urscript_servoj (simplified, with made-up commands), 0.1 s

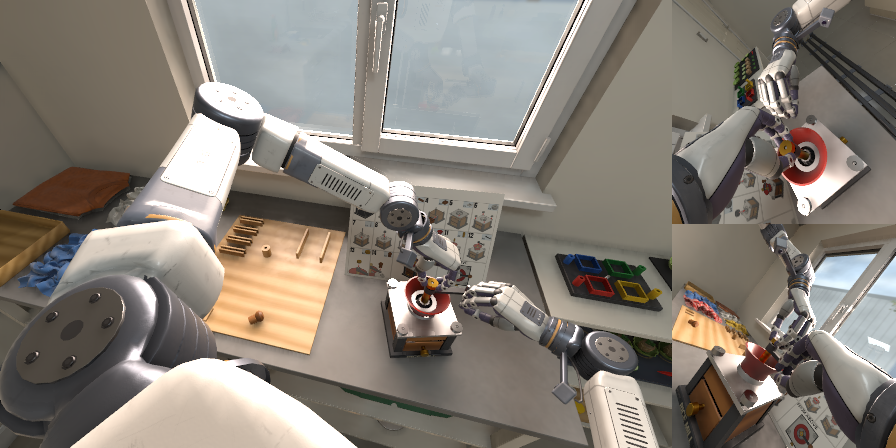R joints 32 7 -28 64 102 -69 -87, 550 66 184, 1 72 -70, 0 70 72, 2, tips 15 38 124, 21 55 126, 4 55 126, -13 56 122, -27 58 109. L joints 97 48 -122 104 91 -27 -4, 531 152 215, 0 1 -100, -54 84 1, 16, tips 16 -32 124, 24 -63 125, 5 -63 124, -9 -40 59, -21 -40 54. Torso joints 888. Base. Camera 110 55 754, 53 49 -69, 68 -74 0
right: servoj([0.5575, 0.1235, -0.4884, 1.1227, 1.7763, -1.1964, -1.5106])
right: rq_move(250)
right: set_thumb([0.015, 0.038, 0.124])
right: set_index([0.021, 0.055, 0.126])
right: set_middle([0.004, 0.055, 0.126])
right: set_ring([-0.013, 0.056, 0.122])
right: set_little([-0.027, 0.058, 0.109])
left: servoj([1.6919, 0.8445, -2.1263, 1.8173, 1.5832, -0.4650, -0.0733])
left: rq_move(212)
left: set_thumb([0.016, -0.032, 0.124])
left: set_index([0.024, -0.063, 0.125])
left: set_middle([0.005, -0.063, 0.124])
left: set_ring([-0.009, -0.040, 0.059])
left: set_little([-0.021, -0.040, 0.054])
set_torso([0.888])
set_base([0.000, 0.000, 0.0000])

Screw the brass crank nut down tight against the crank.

right: servoj([0.5590, 0.1217, -0.4880, 1.1152, 1.7775, -1.1978, -1.5160])
right: rq_move(249)
right: set_middle([0.004, 0.056, 0.126])
left: servoj([1.6089, 0.8295, -2.0125, 1.6962, 1.9775, -0.6090, -0.7085])
left: rq_move(252)
left: set_thumb([0.015, -0.043, 0.120])
left: set_index([0.022, -0.055, 0.122])
left: set_middle([0.006, -0.059, 0.122])
left: set_ring([-0.010, -0.041, 0.058])
left: set_little([-0.021, -0.041, 0.052])
set_torso([0.889])
set_base([0.000, 0.000, 0.0002])
